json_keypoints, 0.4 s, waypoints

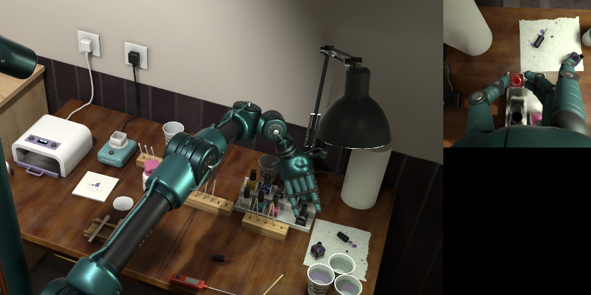R 786 277 89, 43 -39 -81, -67 -74 1, 26, tips 0 -23 144, 35 84 143, 12 21 146, -12 21 147, -35 84 143. Camera -64 -776 1299, 35 69 -63, 91 -41 6
{"arm": {"points": [735.0, 324.5, 187.1, 801.6, 294.3, 89.2, 770.6, 260.0, 89.6], "thumb": [0.0, -23.5, 144.0], "index": [34.5, 83.9, 143.2], "middle": [11.5, 21.0, 146.3], "ring": [-11.5, 21.0, 146.5], "little": [-34.5, 83.9, 143.1]}}

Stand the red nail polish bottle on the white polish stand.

{"arm": {"points": [735.3, 324.5, 168.7, 797.5, 289.9, 70.7, 776.1, 265.9, 70.9], "thumb": [0.0, -12.2, 140.6], "index": [34.5, 89.6, 139.2], "middle": [11.5, 11.2, 143.4], "ring": [-11.5, 10.4, 143.5], "little": [-34.5, 89.6, 139.2]}}
